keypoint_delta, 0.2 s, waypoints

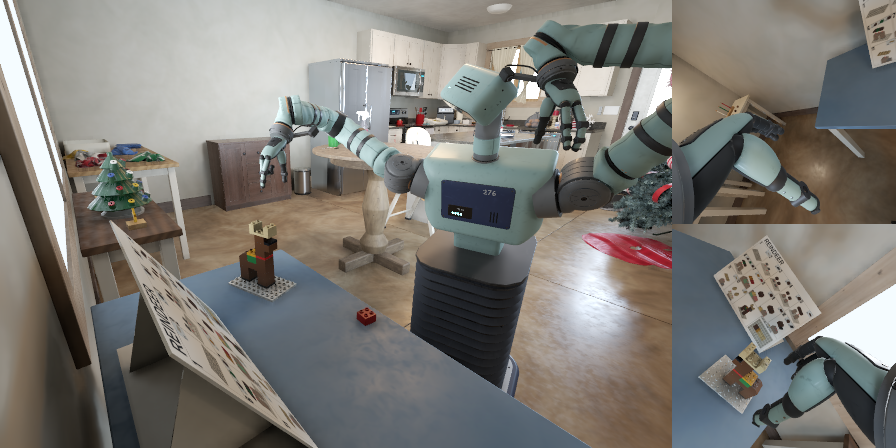R -163 182 826, 0 100 -1, -53 -1 -85, 48, tips 13 -2 105, 12 81 105, 6 36 62. L 409 58 614, 0 100 0, 2 0 100, 81, tips 13 10 103, 18 -89 104, 3 -90 105. Base. Camera 1194, 0 34 94, 100 0 0

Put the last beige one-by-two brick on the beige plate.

done
